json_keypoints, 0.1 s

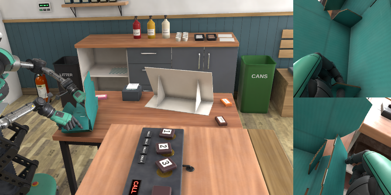R 465 -159 66, 12 25 -96, 97 -25 5, 76, tips 14 -14 122, 16 110 122, 6 44 75, -10 40 67, -21 39 60. L 546 95 33, 49 0 -87, -37 91 -21, 0, tips 13 -35 106, 20 -49 107, 6 -46 60, -10 -43 56, -22 -42 51. Base. Camera 736 -1447 814, 11 90 -43, 99 -14 -5
{"right": {"points": [451.3, -189.8, 181.3, 419.0, -147.1, 63.7, 511.5, -171.4, 68.5], "thumb": [14.0, -14.1, 122.1], "index": [15.8, 109.8, 122.1], "middle": [6.1, 43.5, 74.5], "ring": [-9.8, 40.0, 66.6], "little": [-20.9, 39.5, 59.7]}, "left": {"points": [486.7, 95.6, 137.7, 542.0, 104.5, 31.1, 549.3, 86.3, 35.2], "thumb": [13.2, -34.9, 105.9], "index": [19.7, -48.7, 107.1], "middle": [6.4, -46.1, 60.3], "ring": [-10.0, -43.2, 55.6], "little": [-21.7, -41.6, 50.8]}, "base": [0.0, 0.0, 0.000]}

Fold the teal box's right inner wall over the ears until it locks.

{"right": {"points": [469.1, -189.3, 179.1, 443.7, -149.0, 62.0, 521.1, -168.3, 65.8], "thumb": [16.1, -11.2, 123.1], "index": [15.8, 104.8, 124.1], "middle": [6.1, 43.5, 74.6], "ring": [-9.8, 40.0, 66.7], "little": [-20.6, 39.5, 59.7]}, "left": {"points": [499.0, 98.5, 114.0, 550.8, 107.8, 5.7, 558.5, 89.8, 9.6], "thumb": [19.8, -47.7, 96.8], "index": [24.0, -31.0, 92.3], "middle": [6.3, -45.0, 62.4], "ring": [-10.1, -43.5, 55.3], "little": [-20.9, -41.3, 50.8]}, "base": [-10.1, 4.2, -0.012]}
